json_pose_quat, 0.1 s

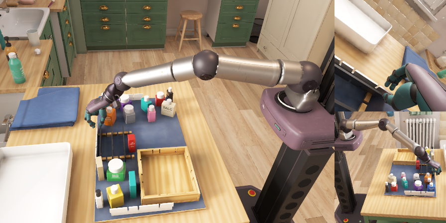R 805 -197 55, 4 0 -100, 100 -1 4, 13, tips 15 33 125, 24 61 125, 6 61 125, -10 40 66, -21 39 59. Base. Camera 707 745 872, -17 -76 -63, -98 17 6
{"arm": {"position": [0.805, -0.197, 0.055], "rotation": [0.014, 0.711, 0.703, 0.014], "gripper": 0.013, "thumb": [0.015, 0.033, 0.125], "index": [0.024, 0.061, 0.125], "middle": [0.006, 0.061, 0.125], "ring": [-0.010, 0.040, 0.066], "little": [-0.021, 0.039, 0.059]}, "base": [0.000, 0.000, 0.000]}

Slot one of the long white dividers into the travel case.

{"arm": {"position": [0.805, -0.196, 0.049], "rotation": [0.015, 0.711, 0.703, 0.015], "gripper": 0.003, "thumb": [0.015, 0.039, 0.124], "index": [0.024, 0.056, 0.125], "middle": [0.006, 0.057, 0.125], "little": [-0.021, 0.040, 0.059]}}
